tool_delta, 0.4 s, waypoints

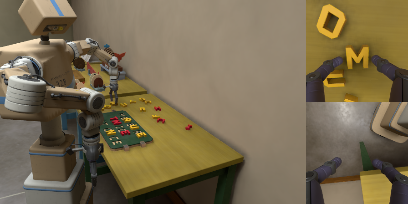R -193 598 757, 0 100 0, -30 0 95, 59, tips 0 -38 146, 0 37 146. L -270 688 1778, 0 100 0, -55 0 84, 54, tips 0 36 146, 0 -35 147. Base. Camera 701, 2 36 93, 100 -5 0

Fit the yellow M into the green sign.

R500500500500500498501t500500500i500501500 L500501509500500500501t500500500i500500500 B500500499
